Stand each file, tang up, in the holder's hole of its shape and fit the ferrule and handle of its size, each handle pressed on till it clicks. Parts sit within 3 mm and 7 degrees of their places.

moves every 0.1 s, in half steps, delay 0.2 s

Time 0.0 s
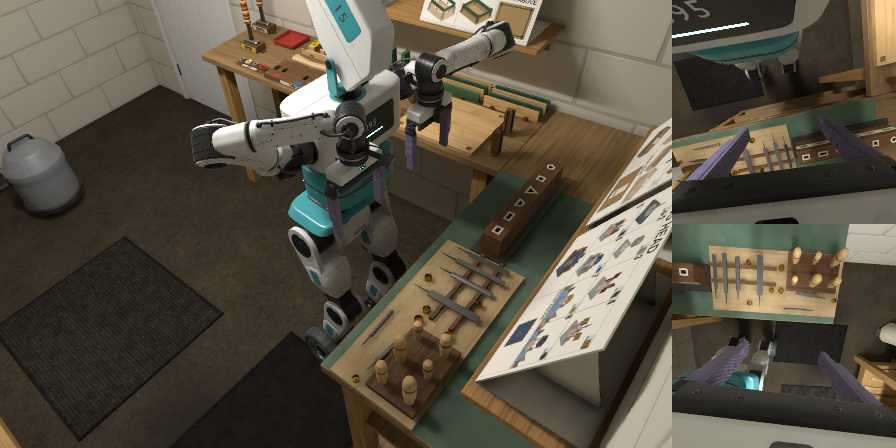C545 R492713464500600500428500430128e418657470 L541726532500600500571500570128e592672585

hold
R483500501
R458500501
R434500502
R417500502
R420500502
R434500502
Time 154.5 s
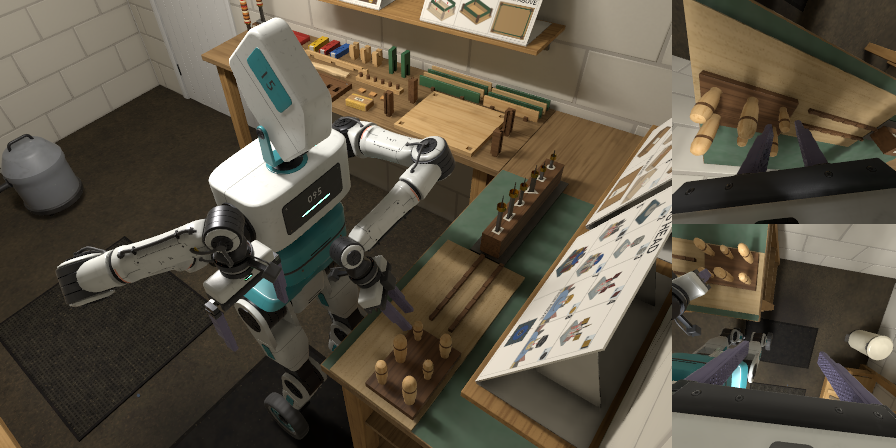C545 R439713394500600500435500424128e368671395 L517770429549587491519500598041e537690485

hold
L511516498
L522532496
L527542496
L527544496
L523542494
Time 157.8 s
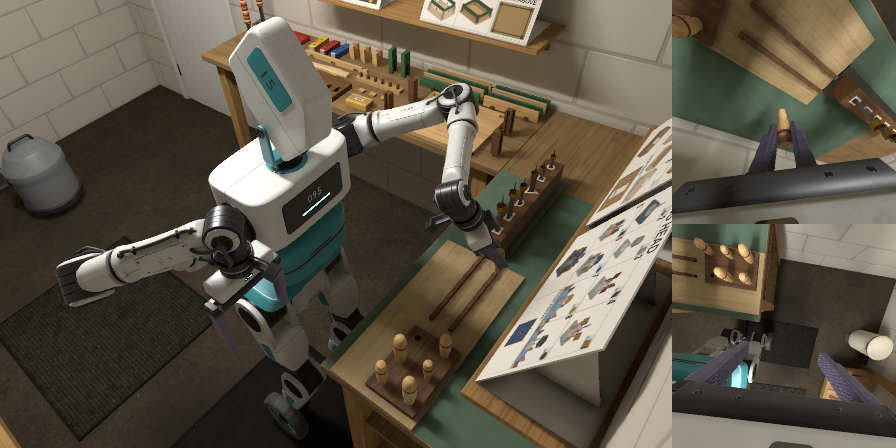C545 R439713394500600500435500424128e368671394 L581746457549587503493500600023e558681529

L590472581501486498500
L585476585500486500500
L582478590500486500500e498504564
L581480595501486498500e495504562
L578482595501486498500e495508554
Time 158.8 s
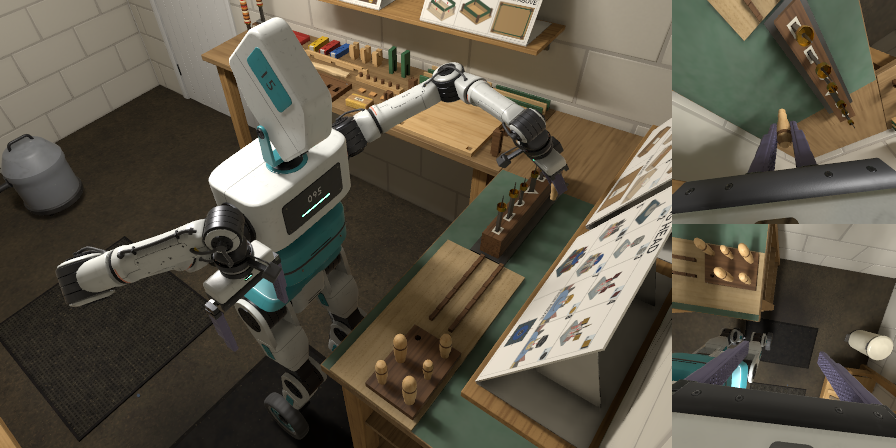C545 R439713394500600500435500424128e368671395 L625735508547587517467500594023e558686562

L549508614501486498500
L542512617501486498500
L537516618501486498500e483518547
L532520618501486498500
L531520616501486498500
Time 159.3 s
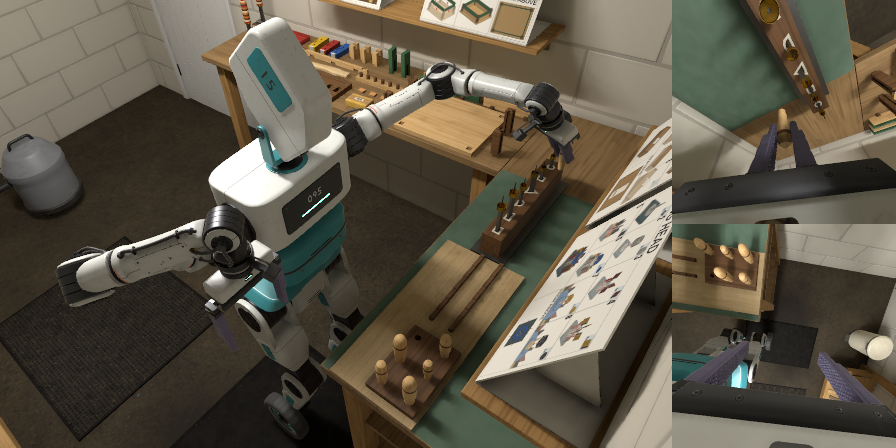C545 R439713394500600500435500424128e368671394 L638738540544587523455500589023e554692575

L528520613500486500500
L526520601500488500500
L519526573501492498500
L511530541501494498500
L505520518
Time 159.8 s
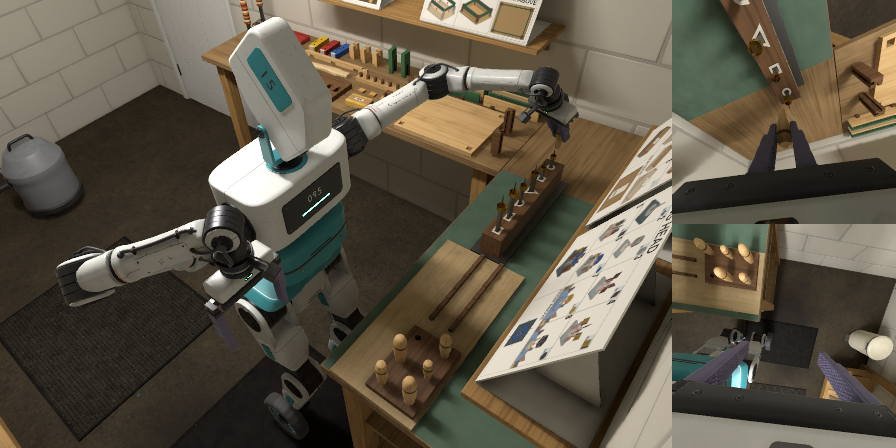C545 R439713394500600500435500424128e368671394 L645744568541587527445500584023e551698583

hold
hold
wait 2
L500502500
L500506500502500501500
L500510500
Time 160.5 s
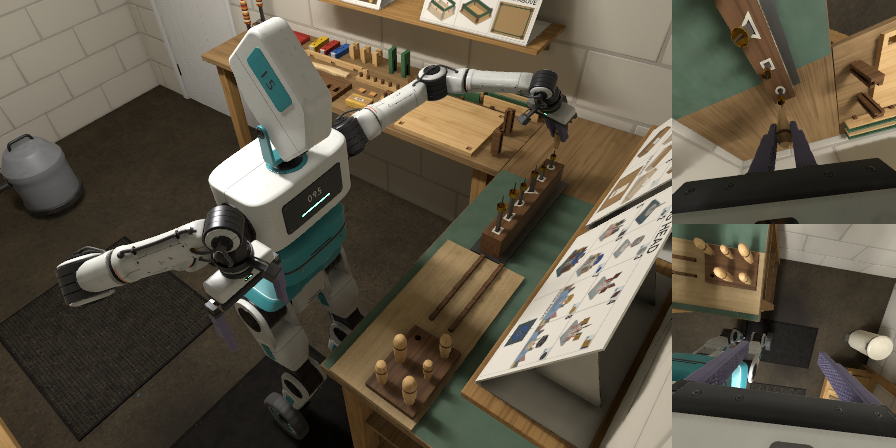C545 R439713394500600500435500424128e368671394 L646747570541587528444500583023e550699583

L501510498
L500510500
L500510500
L500508500
hold
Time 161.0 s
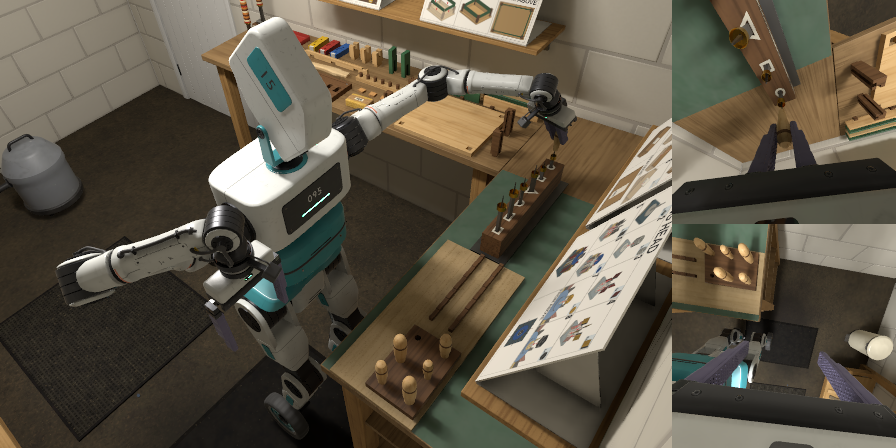C545 R439713394500600500435500424128e368671394 L646750570541587529444499583023e551699583

hold
hold
L500518500
L500536500
L500538500501500498500
L499528502
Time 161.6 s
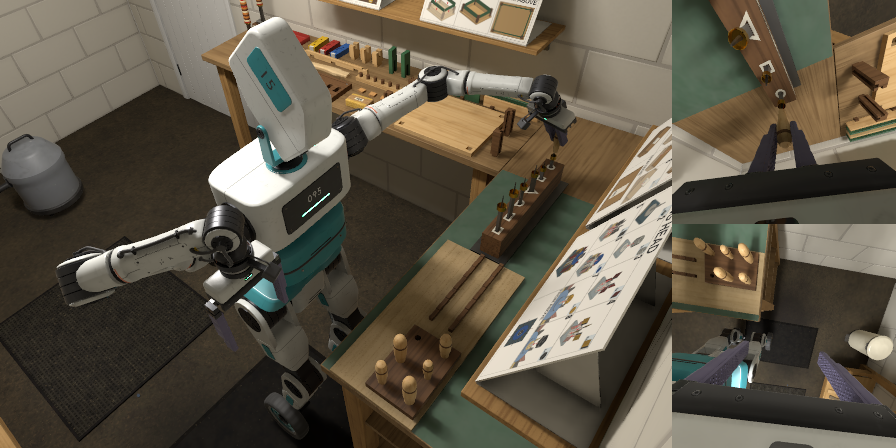C545 R439713394500600500435500424128e368671394 L646753570541587529444499583023e551701584

L500520500
L500522500
hold
L501522503
hold
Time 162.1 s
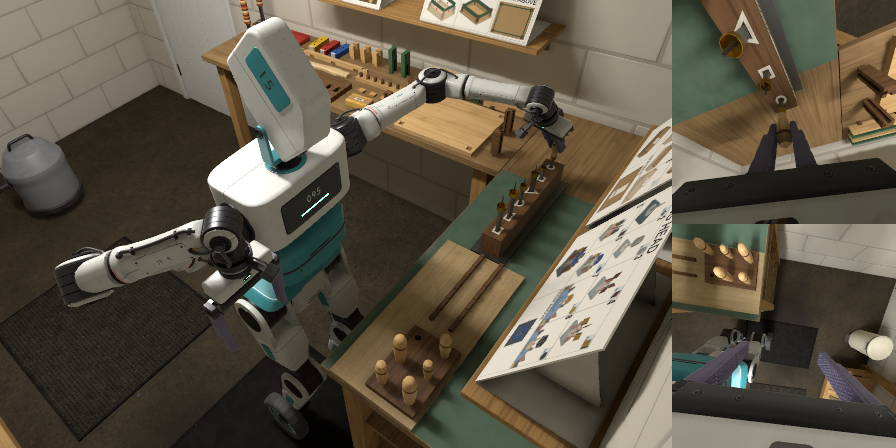C545 R438713394500600500435500424128e368671394 L645757570543585530444499583023e550702584

hold
L501510503
L501502503498500503514
L501500503
hold
hold
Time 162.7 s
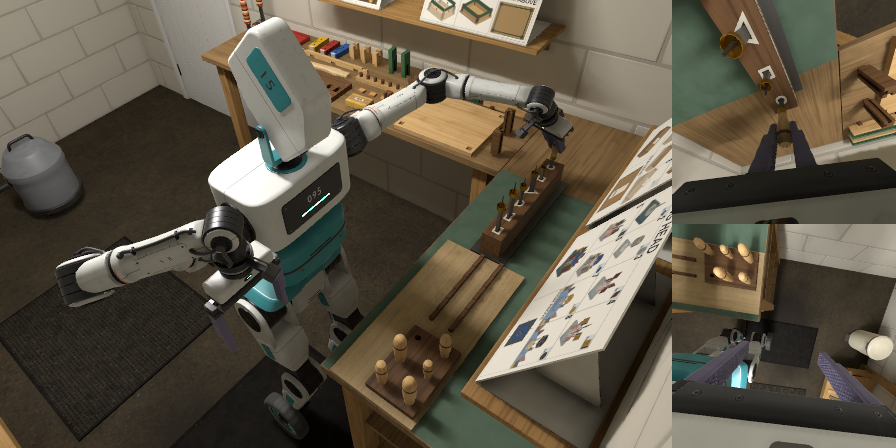C545 R439713394500600500435500424128e368671394 L646757570542586529444500583023e550702584

hold
hold
L488472489
L473444480500500500504
L464432471500502500500
L458436465500504500500
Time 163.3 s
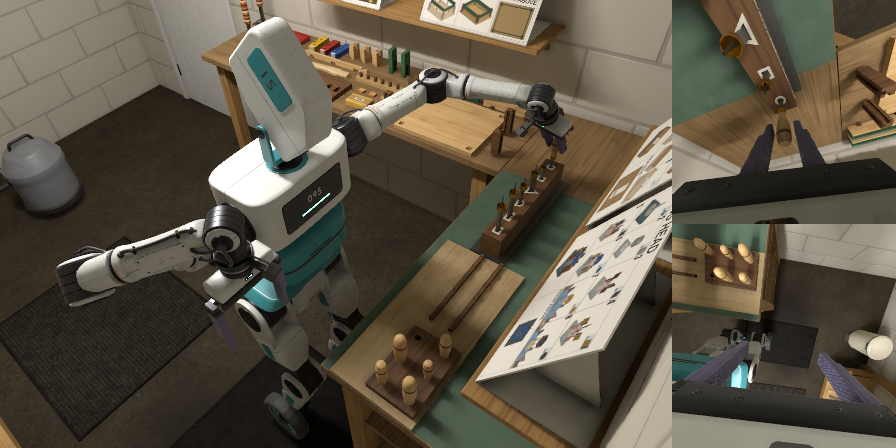C545 R439712394500600500435500424128e368671394 L644753569541586529444499583037e550701585

L448450441500510500500e492488509
L436466416502518501500
L428474402502522501500
L424478397499522502500
L424480397499524502500
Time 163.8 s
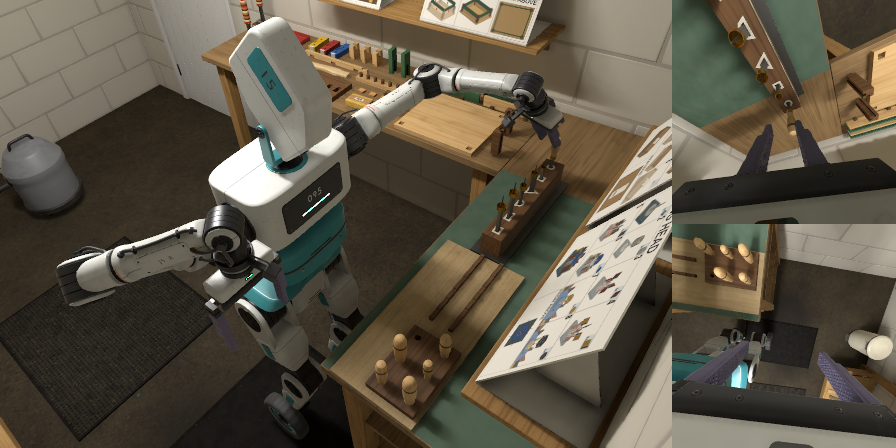C545 R439713394500600500435500424128e369671394 L629739553545586525453499588041e548699587

L424482394501524503500
L422488393501524503500e513472473
L422492393499526502500e513468470
L424496394499526502500e515468462
L422502393498524503500e518464452
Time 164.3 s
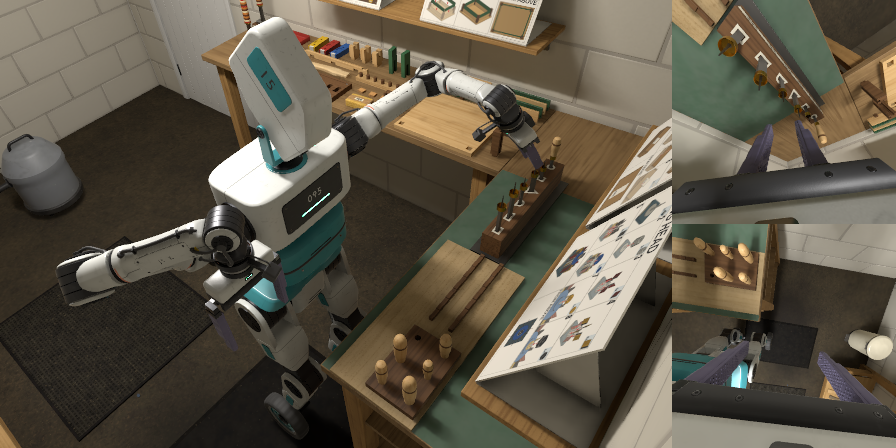C545 R439713394500600500435500424128e369671394 L609734524549586515473499596041e550693582

L422508390499524504500e519462443
L422512393499524502500e518464437
L422516393499524502500
L422518393499526502500
L423522396499526502500
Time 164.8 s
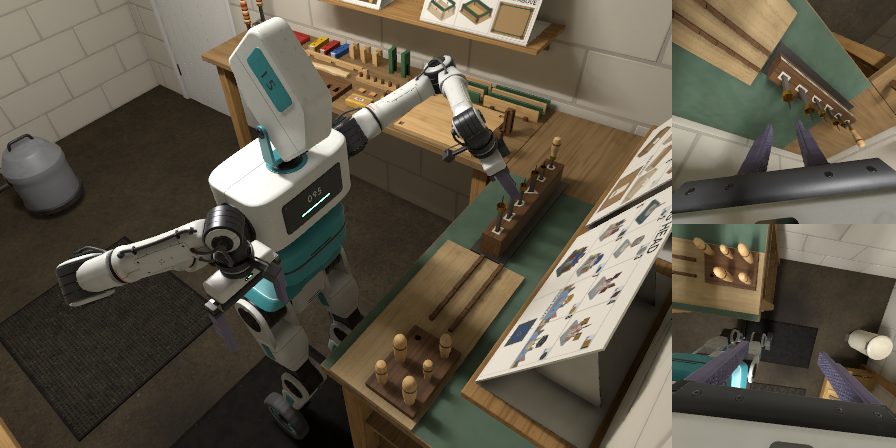C545 R439713394500600500435500424128e369671394 L588735495551586503496499600041e555684566

L423522396499524502500e507474413
L423524396499524502500e502474407
L423528396499524502500e500484406
L424530397499526502500e495492403
L426534398499526502500e490500402
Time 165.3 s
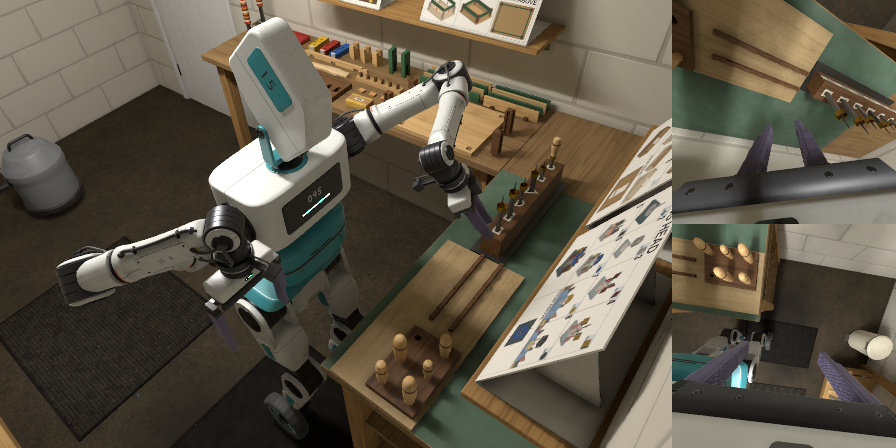C545 R439713394500600500435500424128e369671395 L567741466550586492519499598041e557677540

L426538398499524502500e487506405
L425542400497524501500e481512406
L427546401497526501500e475518407
L428548402499526502500
L427552404499524502500
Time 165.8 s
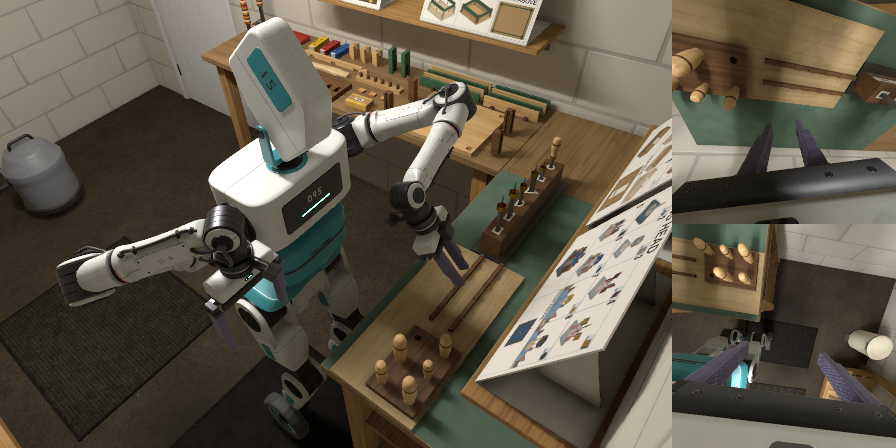C545 R439713394500600500435500424128e369671395 L547752439546586481540499591041e552679513

L429552405497524501500
L433550410497524501500
L440546417497522501500
L453538433497518501500
L468526455498512499500
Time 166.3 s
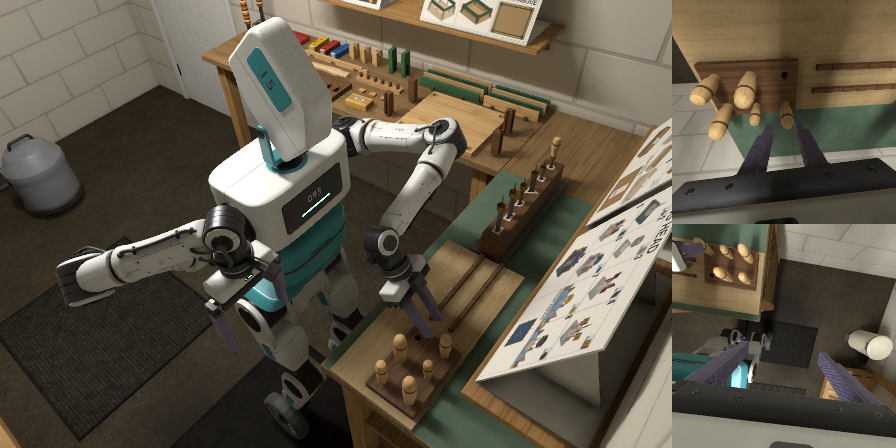C545 R439713394500600500435500424128e368671395 L527765413540587471559499580041e542688490

L485512476498506499500
hold
hold
hold
hold
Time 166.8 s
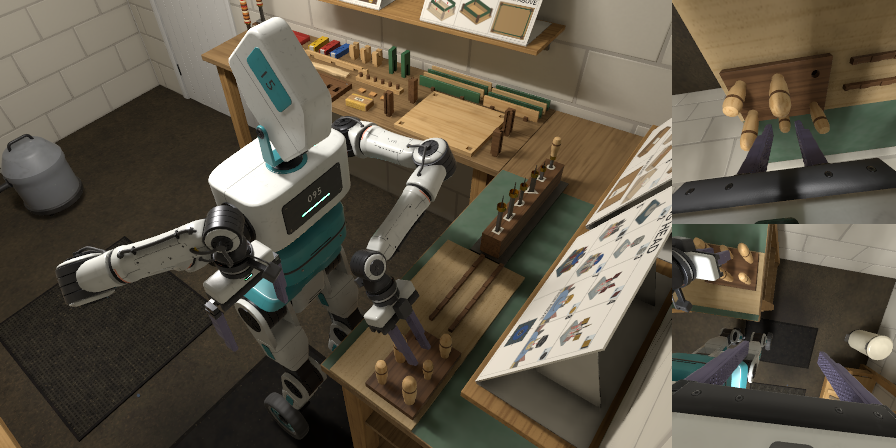C545 R439713394500600500435500424128e368671394 L521770405538587468565500576041e538691485

hold
hold
hold
L502500501
hold
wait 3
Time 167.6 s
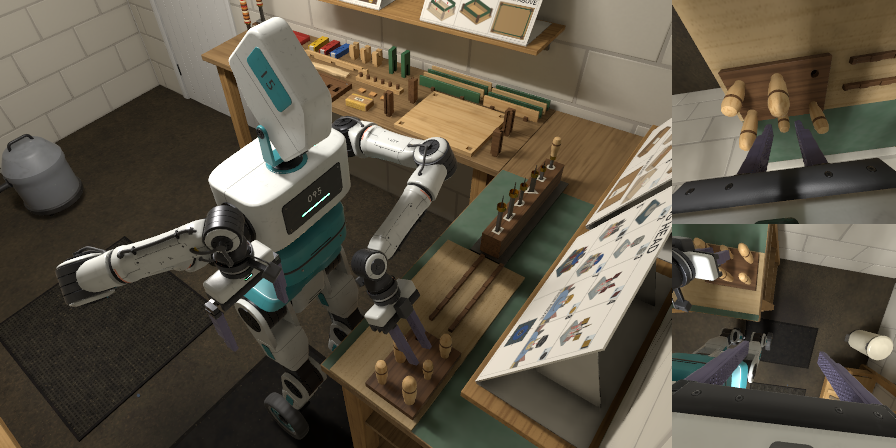C545 R439713394500600500435500424128e368671394 L522770405538586467565500576041e538691486

L501500498
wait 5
L506516494
L513534487
L518544483
L519544482
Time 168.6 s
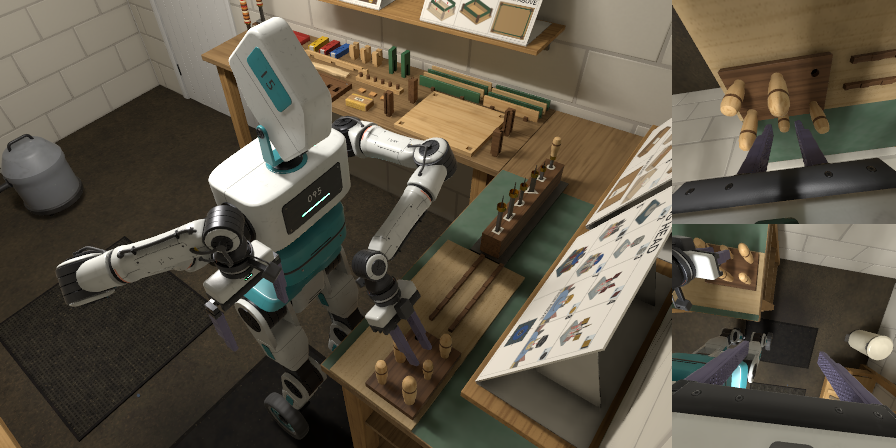C545 R439713394500600500435500424128e368671394 L523773404538587468565500576041e538694485

L518540483
L513534487
L507520493
hold
hold
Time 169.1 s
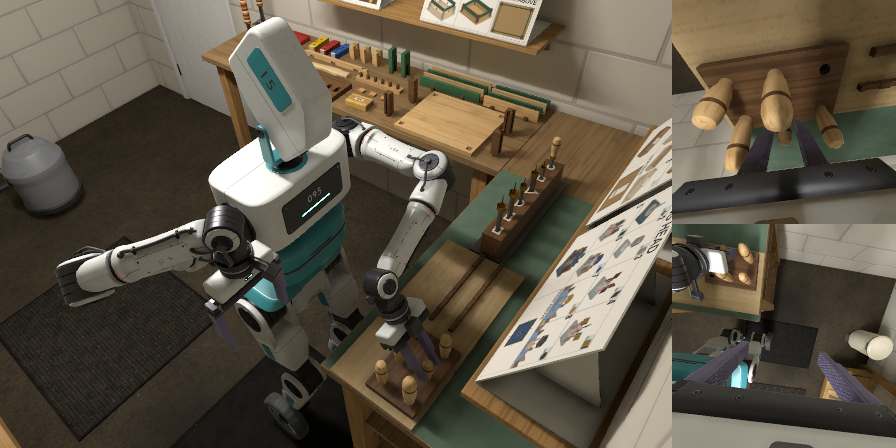C545 R439713394500600500435500424128e368671394 L527783400538587468565500576041e537700483

L500500500500502500460
hold
hold
hold
hold
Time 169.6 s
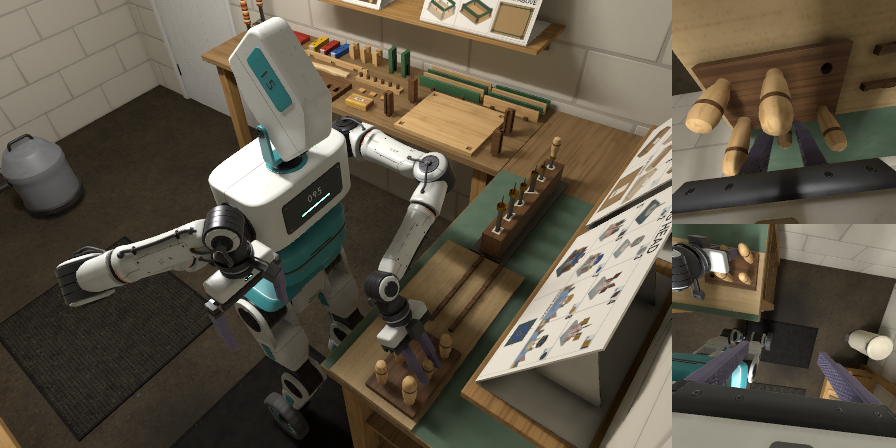C545 R439713394500600500435500424128e368671394 L527783400538587467566500575024e538700483

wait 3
L502468501
L503436502500498500500
L513420506500496500500
L527420513500492500500
L553424528502486501500
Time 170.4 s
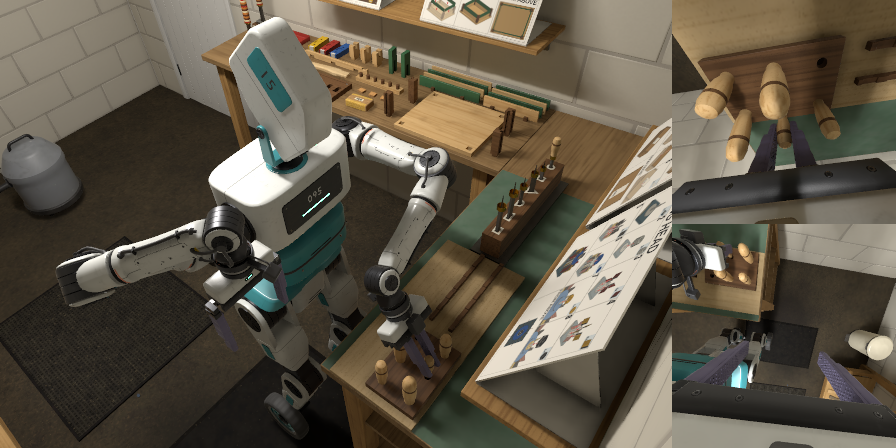C545 R439713394500600500435500424128e368671394 L528774400538586467565500576023e539694485

L576430541502480501500
L595442551500476500500
L607454556500472500500
L609460560500470500500
L608462562501470498500
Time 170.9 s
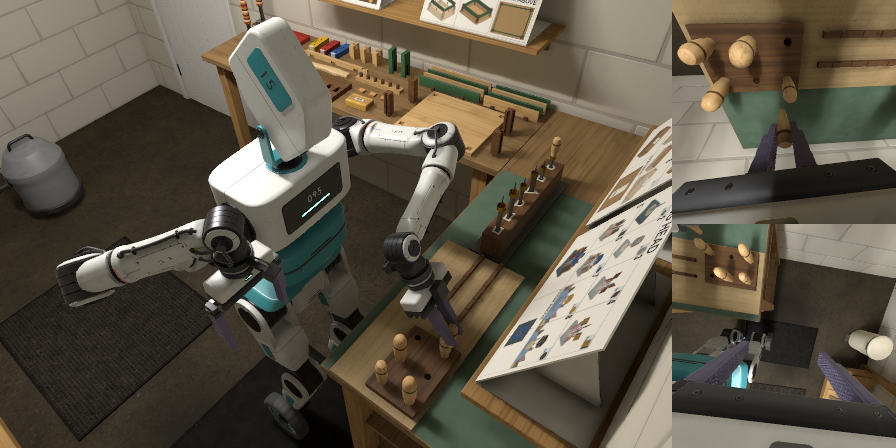C545 R439713394500600500435500424128e368671394 L547755410543587474551500586023e547685498

L606462568501472498500
L603466576500472500500e522482558
L598468580500470500500
L595472585501470498500
L589476590503470499500
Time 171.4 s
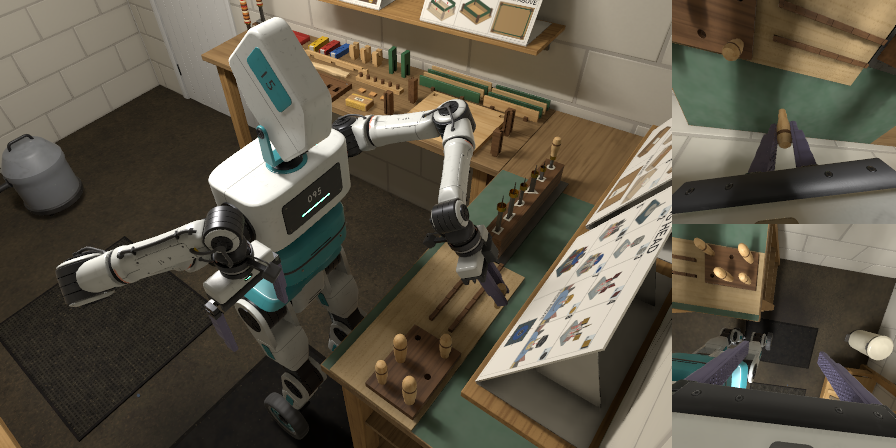C545 R439713394500600500435500424128e368671395 L576745429548587486526501597023e554681515

L584478597500470500500
L581480602500470500500
L576486606501472498500
L573486606501472498500
L572488608501470498500
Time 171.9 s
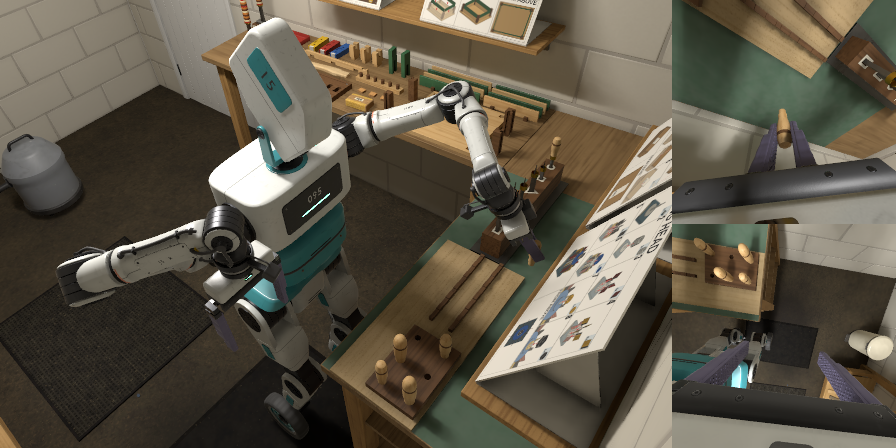C545 R439713394500600500435500424128e368671395 L600739456550587500498501600023e558681532

L567492612502470501500e503502557
L561494615502472501500e500502558
L555496616500472500500
L552500621501470498500
L546504622501470498500
